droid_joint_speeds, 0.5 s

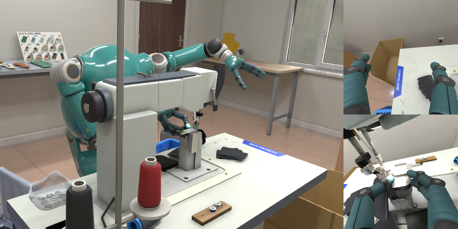R joints 44 -10 -29 123 -35 -79 121, 538 16 170, 93 11 -34, 5 -98 -18, 29, tips 0 -22 145, 12 20 146, -12 27 148. L joints 83 104 -38 125 -121 74 -38, 564 392 331, 80 25 -55, 11 -96 -27, 126, tips 0 75 145, 12 -74 147, -12 -74 147. Torso joints 397. Base. Camera 1417 -832 586, -72 64 -29, 65 76 6

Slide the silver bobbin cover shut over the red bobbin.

[0.00, -0.01, -0.01, -0.01, -0.01, 0.00, 0.01, 0.88, 0.000, -0.002, 0.002, 0.000, 0.000, 0.000, 0.000, -0.009, -0.004, 0.00, 0.00, 0.00, 0.00, 0.00, 0.00, 0.00, 0.00, 0.000, 0.000, 0.000, 0.000, 0.000, 0.000, 0.000, 0.000, 0.000, 0.000, 0.000, 0.000, 0.000]
